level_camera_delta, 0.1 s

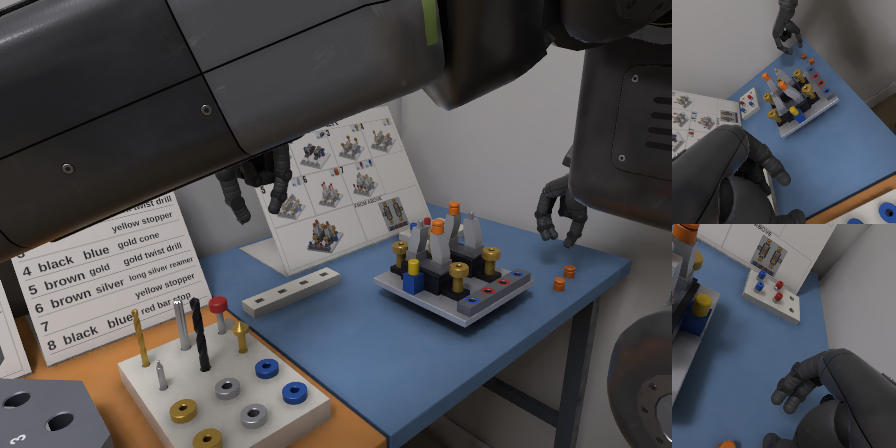R 373 339 784, -1 100 0, -37 -1 93, 26, tips 15 27 124, 24 68 125, 6 67 125, -10 40 66, -21 40 59. L -95 174 523, -1 100 0, -73 0 -68, 14, tips 15 -26 124, 15 -67 126, 6 -43 74, -10 -40 66, -21 -39 59. Base. Camera 425, -2 36 93, 100 4 0

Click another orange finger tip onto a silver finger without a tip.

R530532510499521499501t500500500r500500500l500500500 L500500500500500500500t500501500i499501500m500500500r500500500l501501499 B500500500
